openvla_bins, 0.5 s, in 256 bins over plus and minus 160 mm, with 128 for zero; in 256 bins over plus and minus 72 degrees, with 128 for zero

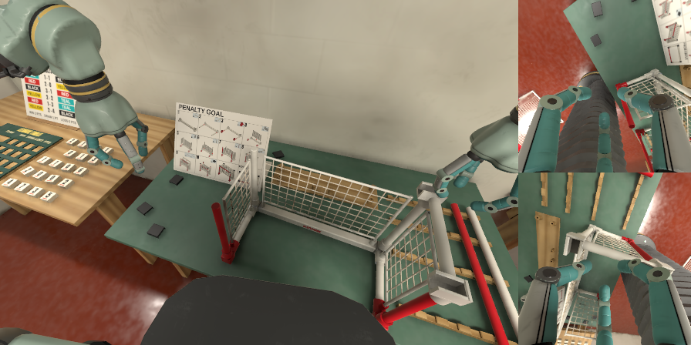R 377 36 400, 0 70 72, -55 60 -58, 44, tips 0 -30 146, 26 15 146, -26 15 147. L -273 -27 463, 0 69 72, 29 -69 66, 44, tips 0 30 147, 26 -15 147, -26 -15 147. Base. Head 8 46. Camera 714, 0 -69 -72

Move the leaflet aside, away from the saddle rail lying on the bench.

133 131 127 128 128 128 78 128 128 128 128 128 128 128 128 128 133 129 125 128 128 128 80 128 128 128 128 128 128 128 128 128 133 167 137 128 128
